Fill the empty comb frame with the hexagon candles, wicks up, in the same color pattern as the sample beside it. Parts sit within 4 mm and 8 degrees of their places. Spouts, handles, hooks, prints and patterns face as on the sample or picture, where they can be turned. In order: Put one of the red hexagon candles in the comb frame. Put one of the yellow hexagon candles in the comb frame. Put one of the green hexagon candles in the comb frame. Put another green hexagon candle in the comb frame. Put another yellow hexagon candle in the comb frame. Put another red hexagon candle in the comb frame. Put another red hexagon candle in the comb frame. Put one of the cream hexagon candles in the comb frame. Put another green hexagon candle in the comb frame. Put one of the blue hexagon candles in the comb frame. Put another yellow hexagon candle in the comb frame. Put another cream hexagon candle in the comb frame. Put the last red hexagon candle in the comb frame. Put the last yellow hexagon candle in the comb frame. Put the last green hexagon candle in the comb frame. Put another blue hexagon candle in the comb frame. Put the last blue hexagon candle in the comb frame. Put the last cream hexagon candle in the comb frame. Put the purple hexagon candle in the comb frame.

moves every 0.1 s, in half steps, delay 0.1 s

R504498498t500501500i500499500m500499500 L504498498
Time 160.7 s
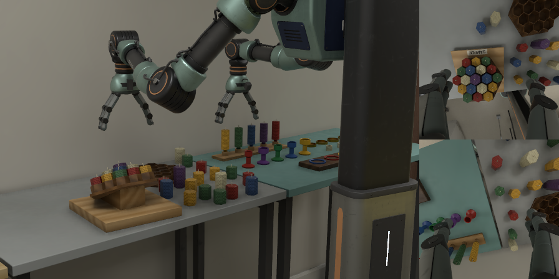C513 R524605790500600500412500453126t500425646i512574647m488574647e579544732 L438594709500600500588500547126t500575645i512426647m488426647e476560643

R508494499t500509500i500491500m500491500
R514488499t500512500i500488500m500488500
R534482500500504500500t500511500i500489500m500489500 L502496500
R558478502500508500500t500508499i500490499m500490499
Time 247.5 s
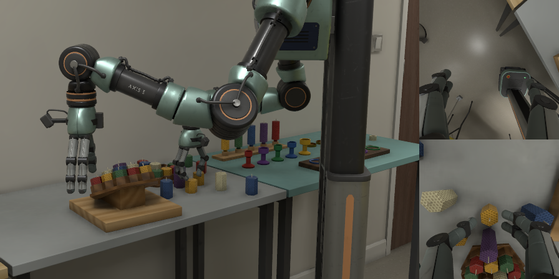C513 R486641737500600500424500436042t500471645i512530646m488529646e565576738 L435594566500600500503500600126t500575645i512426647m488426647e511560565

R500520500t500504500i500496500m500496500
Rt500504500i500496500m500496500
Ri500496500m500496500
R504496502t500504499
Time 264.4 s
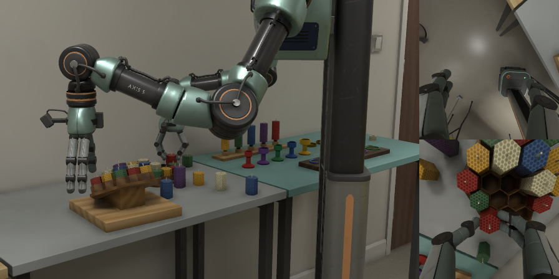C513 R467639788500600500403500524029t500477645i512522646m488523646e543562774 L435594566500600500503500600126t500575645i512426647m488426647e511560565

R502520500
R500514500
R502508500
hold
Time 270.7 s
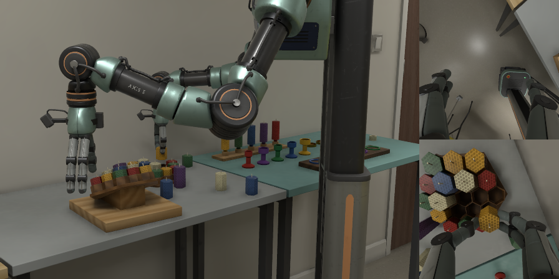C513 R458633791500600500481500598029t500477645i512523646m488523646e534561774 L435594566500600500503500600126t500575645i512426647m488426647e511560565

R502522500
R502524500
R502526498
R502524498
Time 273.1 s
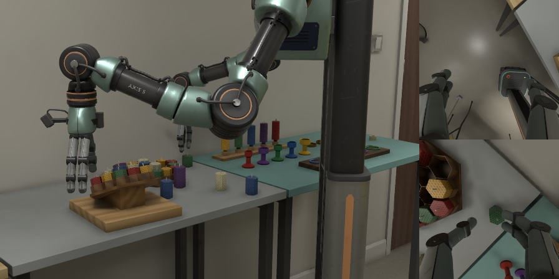C513 R477636814500600500520500598043t500469645i512530646m488530647e547549787 L435594566500600500503500600126t500575645i512426647m488426647e511560565

R515510513500508500500
hold
hold
hold
hold
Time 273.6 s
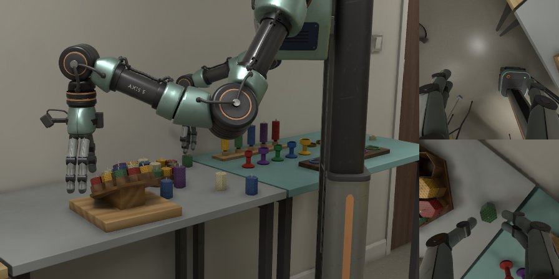C513 R480638816500600500525500597043t500469645i512530646m488530647e548548788 L435594566500600500503500600126t500575645i512426647m488426647e511560565

hold
R502498498500498500500
R502498498500496500500
R502500498500492500500
R502500498500488500500
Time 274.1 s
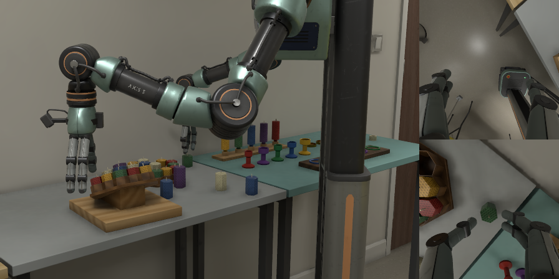C513 R480638816500600500523500597043t500469645i512530646m488530647e548549788 L435594566500600500503500600126t500575645i512426647m488426647e511560565

R500500498500486500500
R500500498500486500500
R502500498500490500500
R502500500500494500500
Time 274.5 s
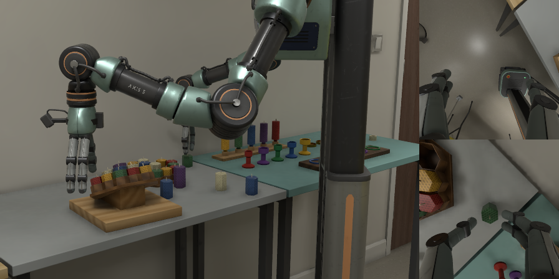C513 R479639816500600500513500599043t500469645i512530646m488530647e547549787 L435594566500600500503500600126t500575645i512426647m488426647e511560565

R502506500
R502514500
R502522498t500504499i500497499m500497499
R502528498t500503500i500497500m500497500
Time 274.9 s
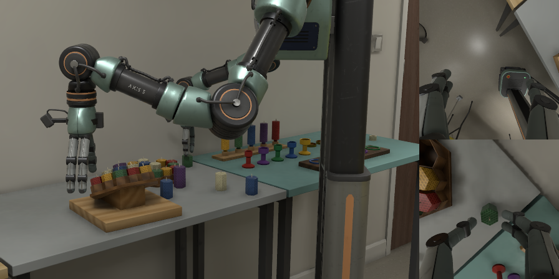C513 R479641816500600500511500599043t500470645i512530646m488530647e546550786 L435594566500600500503500600126t500575645i512426647m488426647e511560565

R502524500t500504500i500496500m500495500
R502516500t500504501i500496501
R502506500i500496500m500496500
R502500498i500499500m500499500
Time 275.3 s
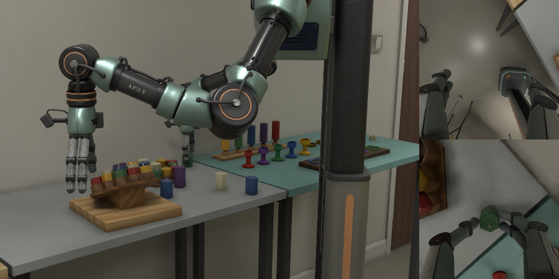C513 R479646816500600499511501599034t500474645i512525647m488525646e544554783 L435594566500600500503500600126t500575645i512426647m488426647e511560565

R500496496t500509497i500493498m500492498
R493490492500498500500t500518493i500486496m500486496
R479476483502494500500t500520492i500484495m500484495
R464462474502488500500t500518493
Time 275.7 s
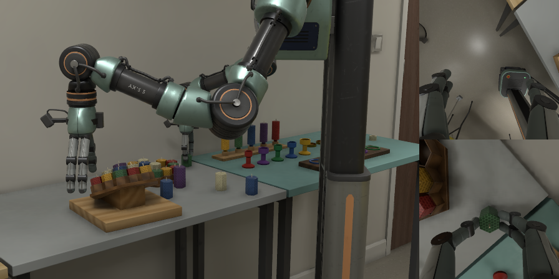C513 R478645815500600500510500599029t500477645i512523646m488523646e544554783 L435594566500600500503500600126t500575645i512426647m488426647e511560565

R445450460500484500500t500517494i500486496
R430442451498480500500t500516494m500486496
R422448445500476500500i500487496m500487496
R422462445500476500500t500515495
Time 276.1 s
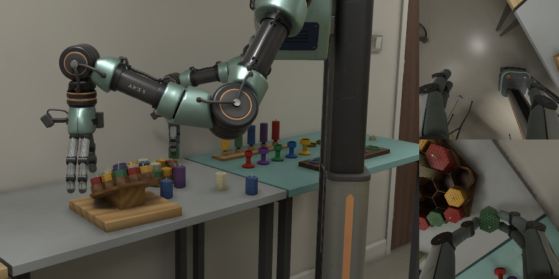C513 R465635806500600500498500600028t500477645i512523646m488523646e539555782 L435594566500600500503500600126t500575645i512426647m488426647e511560565

R428478449500478500500i500488497
R439490456500482500500
R458500467500486502500m500488497
R477506480500492502500
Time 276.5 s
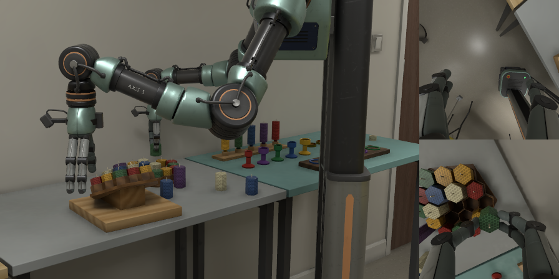C513 R451631796500600500483500598028t500477645i512523646m488523646e527559774 L435594566500600500503500600126t500575645i512426647m488426647e511560565

R491506491t500514496i500489497
Rt500513496
Rm500489497
Rt500512496i500490497m500490497
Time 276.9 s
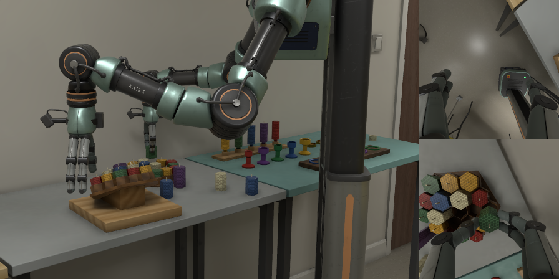C513 R448632794500600500480500598029t500477645i512523646m488522646e524561771 L435594566500600500503500600126t500575645i512426647m488426647e511560565

Ri500491497
Rt500511496m500491497
R502498500500498500500
R502500502t500511497
R500504502500498500500t500512496
R502510500t500513496m500490497
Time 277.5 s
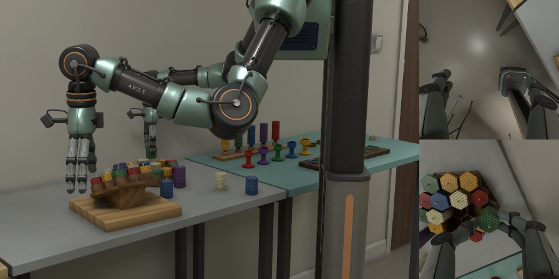C513 R448632794500600500480500598029t500477645i512523646m488522646e524560771 L435594566500600500503500600126t500575645i512426647m488426647e511560565

R502518500
R502522500
R502522500
R502524500
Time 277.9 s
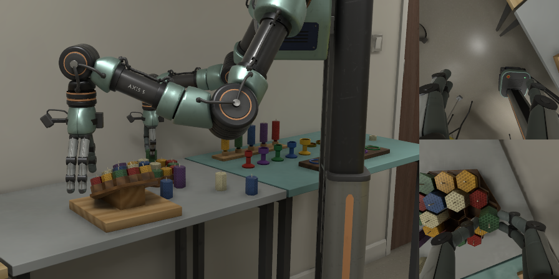C513 R448636795500600500479500598029t500477645i512523646m488522646e522561769 L435594566500600500503500600126t500575645i512426647m488426647e511560565

R502524498
R502524498
R502520500
R502514500
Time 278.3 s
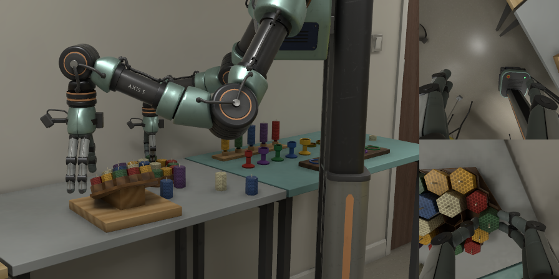C513 R448641794500600500479500598029t500477645i512523646m488522646e520562767 L435594566500600500503500600126t500575645i512426647m488426647e511560565

R502506500
hold
hold
Rt500509497i500493498m500493498
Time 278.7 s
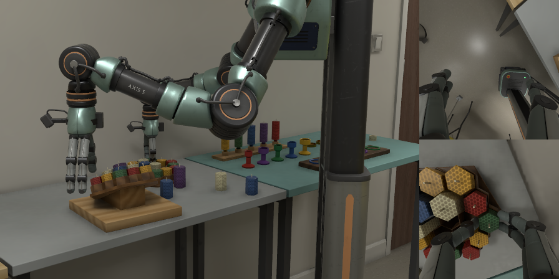C513 R448644795500600500479500598029t500477645i512523646m488522646e519562766 L435594566500600500503500600126t500575645i512426647m488426647e511560565

Rt500503499i500498499m500498499
R502494500t500499500i500501500m500501500
R504488500t500498500i500502500m500502500
R510472495t500497500i500503500m500503500
R519458487500502500500t500496500i500504500m500504500
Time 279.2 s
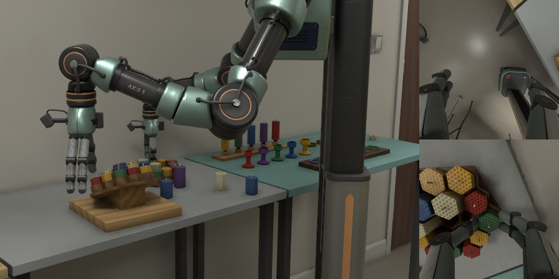C513 R449643794500600500479500598033t500474645i512524646m488524646e520562767 L435594566500600500503500600126t500575645i512426647m488426647e511560565

R540454471500504500500t500495500i500505500m500505500
R561458456500506500500
R578470444500508500500
R588484438498508500500
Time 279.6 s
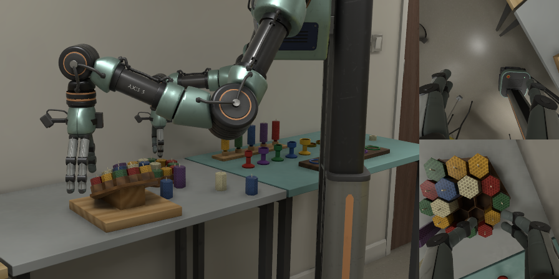C513 R458634788500600501482499598042t500470645i512529646m488529646e533563771 L435594566500600500503500600126t500575645i512426647m488426647e511560565

R590494434498508500500
R590498434498508500500
R588500436498510500500
R588500436498510498500
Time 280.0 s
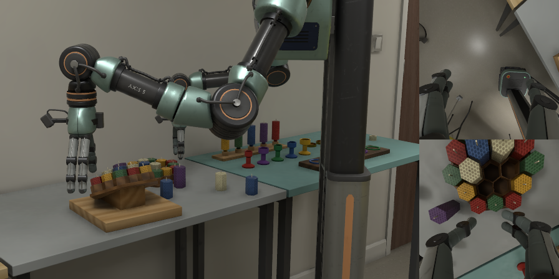C513 R477633774499600500488500599043t500469645i512530646m488530646e553560775 L435594566500600500503500600126t500575645i512426647m488426647e511560565

R588498436500510498500
R590498436500508500500
R592500433498508500500
R590500436498510500500
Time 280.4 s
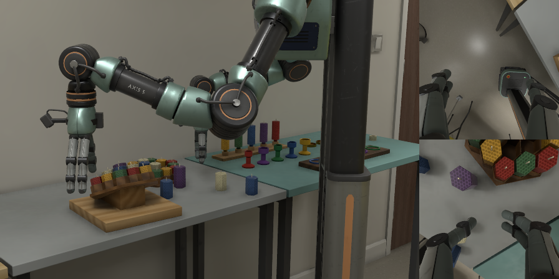C513 R495633760499600501495499600043t500469645i512530646m488530646e569556776 L435594566500600500503500600126t500575645i512426647m488426647e511560565

R588498436500510500500
R588498436500508500500
R588500436500508498500
R588500436500510498500
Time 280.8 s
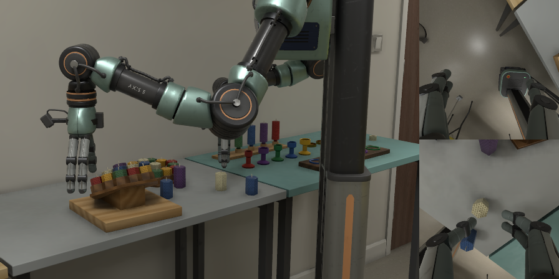C513 R514633747499600500502500600044t500469645i512530646m488530646e586553768 L435594566500600500503500600126t500575645i512426647m488426647e510560565

R582500440500508500500
R576500447498508500500
R557504460
R536508473500504500500
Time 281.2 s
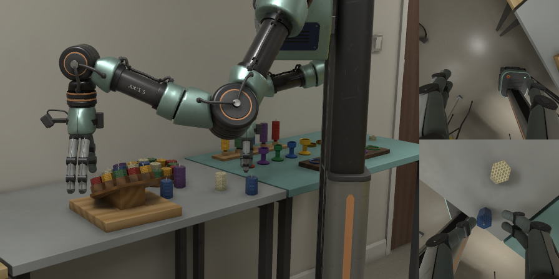C513 R530633735500600500508500600044t500469645i512530646m488530646e603550749 L435594566500600500503500600126t500575645i512426647m488426647e510560566

R517508489
hold
hold
hold
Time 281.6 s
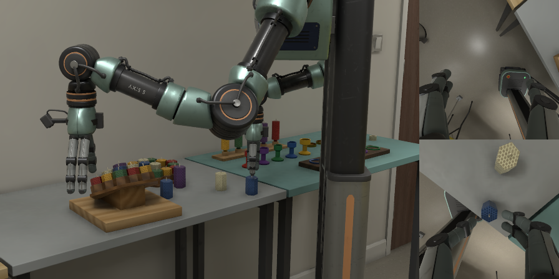C513 R534634732500600500509500600044t500469645i512530646m488530646e608548740 L435594566500600500503500600126t500575645i512426647m488426647e510560566

hold
hold
R500506500500506500500
R498516500500510500500
R498524500500510500500t500504500i500497500m500497500
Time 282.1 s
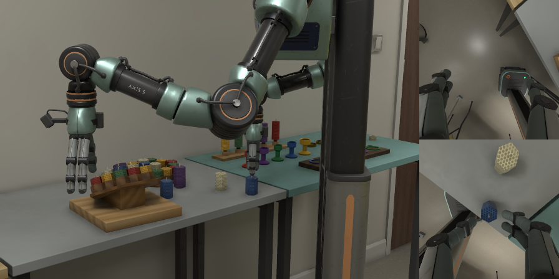C513 R533635732500600500511500599044t500469645i512530646m488530646e607548740 L435594566500600500503500600126t500575645i512426647m488426647e510560566

R500530502500508500500t500503500
R502526502500506500500t500505500i500496500m500496500
R502518500t500505500i500496500m500496500
R502510500i500496500m500496500
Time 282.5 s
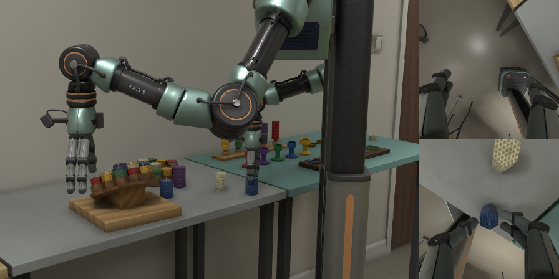C513 R533640732500600500517500599038t500472645i512527646m488527646e606551738 L435594566500600500503500600126t500575645i512426647m488426647e510560566

Rt500503500i500496500m500496500
R502496502t500508498i500494499m500494499
R500492504t500517494i500488497m500488497
R492480507500498500500t500522491i500485495m500484495
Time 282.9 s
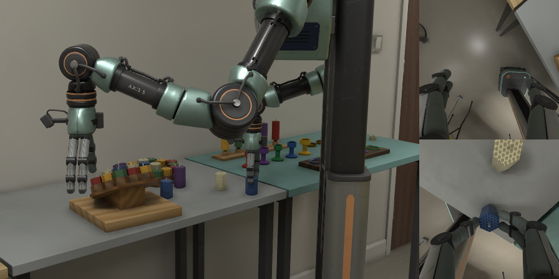C513 R533642732500600500517500599031t500476645i512524646m488524646e606551737 L435594566500600500503500600126t500575645i512426647m488426647e510560566

R481466513t500518493i500486496m500486496
R464450525500496500500t500517494
R448440536500492500500t500513496i500488497m500488497
R435436543498490500500
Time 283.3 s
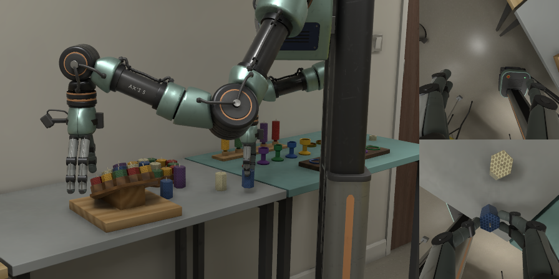C513 R530637734500600500516500599028t500478645i512523646m488523646e603551746 L435594566500600500503500600126t500575645i512426647m488426647e510560566

R429438547498490500500
R423448551500490500500t500513496i500490497m500489497
R423460551500490500500
R423476551500490500500t500511496i500491497m500491497
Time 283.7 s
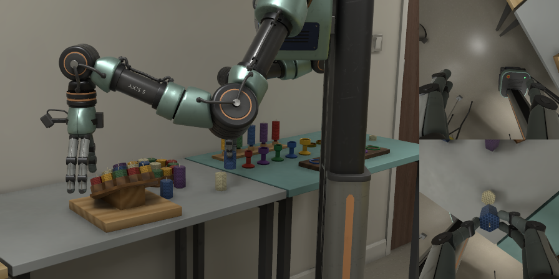C513 R514623745500600500508500600028t500477645i512523646m488523646e586548773 L435594566500600500503500600126t500575645i512426647m488426647e510560566

R425488549500490500500t500511497i500492498
R423496549500490502500m500492498
R425498549500490502500t500507498i500495498m500494498
R425498549500490500500
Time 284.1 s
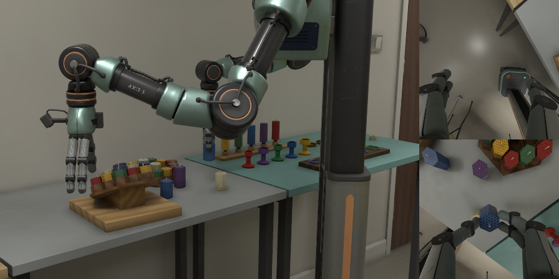C513 R497620755500600500501500600029t500477645i512523646m488523646e570547784 L435594566500600500503500600126t500575645i512426647m488426647e510560565

R423498549502490500500i500495499m500495499
R425498549502490502500i500494499m500494499
R423498549500490502500t500508498
R425498549500490502500t500509497i500492498m500492498
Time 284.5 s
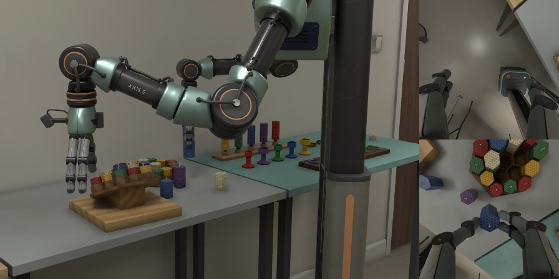C513 R480620766500600500493500600030t500477645i512524646m488524647e558554781 L435594566500600500503500600126t500575645i512426647m488426647e511560565

R425498549500490500500t500508498i500493498m500493498
R425500549502490500500t500509497m500492498
R425504547502490502500t500510497i500492498
R437512541502490502500
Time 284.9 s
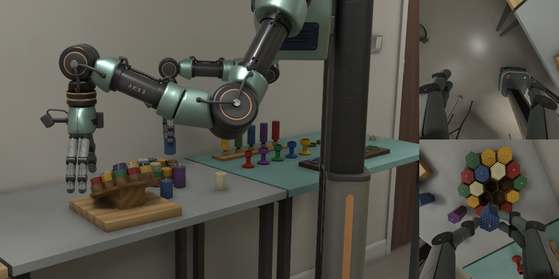C513 R464620777500600499486501599029t500477645i512523646m488523647e543560777 L435594566500600500503500600126t500575645i512426647m488426647e511560565

R446518536502492502500
R464518525t500509497i500493498
R477514516500498500500
R490508507500498500500t500507498i500494498m500494498
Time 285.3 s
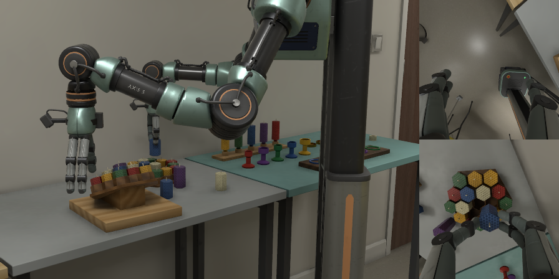C513 R452623784500600500481500598029t500477645i512523646m488523647e531562772 L435594566500600500503500600126t500575645i512426647m488426647e511560565

Rt500506499i500495499m500495499
hold
Rt500507498
hold
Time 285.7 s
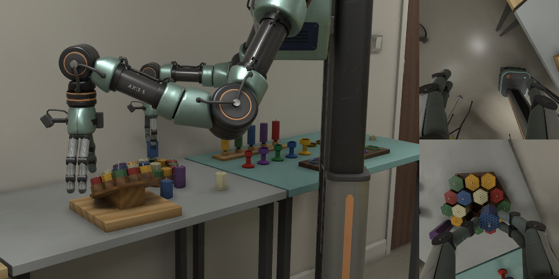C513 R450625785500600500480500598030t500477646i512523647m488523647e529562771 L435594566500600500503500600126t500575645i512426647m488426647e511560565

hold
R500500502500498502500t500505499i500496499m500495499
R500506502
R502516500500498500500
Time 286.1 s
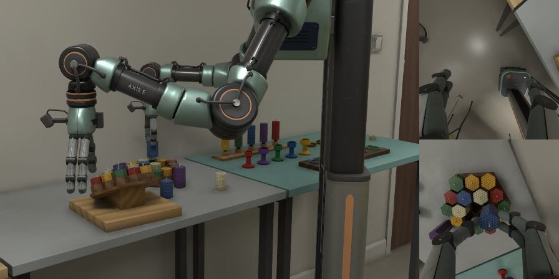C513 R450625785500600500479500598030t500477646i512524647m488524647e529562771 L435594566500600500503500600126t500575645i512426647m488426647e511560565

R502524500m500496499
R502528500t500505498i500497499
R502530500
R502532500t500504499m500497499
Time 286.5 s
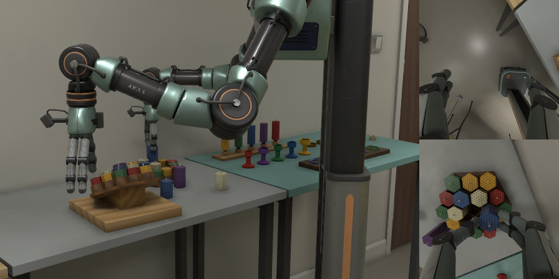C513 R450630785500600500478500598030t500476646i512523647m488523647e528563769 L435594566500600500503500600126t500575645i512426647m488426647e511560565

R502532498t500505499i500496499m500496499
R502530500t500506498m500495498
R502526500i500495499
R502520500t500507498
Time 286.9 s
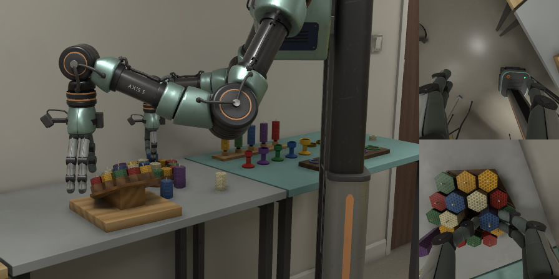C513 R450637785500600500478500598030t500476646i512524647m488523647e526564766 L435594566500600500503500600126t500575645i512426647m488426647e511560565

R502510500i500494499m500494499
R502502500t500508498m500493499
Rt500510497i500493498m500492498
Rt500511497i500492498
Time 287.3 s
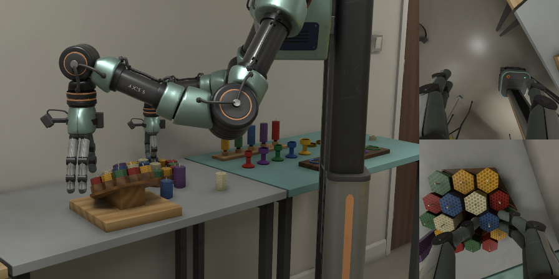C513 R450640785500600500478500598029t500477646i512523646m488523646e526565765 L435594566500600500503500600126t500575645i512426647m488426647e511560565

Rm500492498
Rt500508498i500494499m500494499
Rt500503500i500498500m500498500
R502498500t500499500i500501500m500501500
R502496500t500498500i500502500m500502500
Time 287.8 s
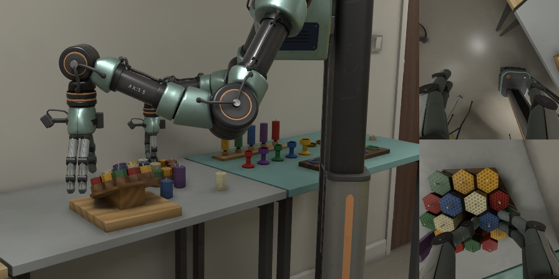C513 R450640785500600500478500598030t500476646i512523646m488523647e526565765 L435594566500600500503500600126t500575645i512426647m488426647e511560565

R504488498t500497500i500504500m500504500
R507472487t500496500i500505500m500505500
R510460473500502500500t500495500i500505500m500505500
R516464445500504500500
